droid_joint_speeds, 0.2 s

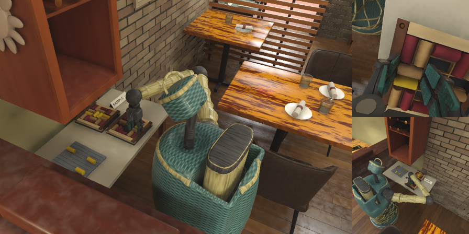R joints 98 59 91 135 -81 -92 -19, 516 -190 53, 0 0 -100, 100 10 0, 54. Torso joints 407. Base. Camera -338 755 1202, 40 -66 -64, -83 -55 5

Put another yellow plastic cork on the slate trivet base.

[0.08, -0.03, 0.02, -0.02, 0.10, -0.04, 0.02, 0.52, 0.000, 0.000, 0.000, 0.00]
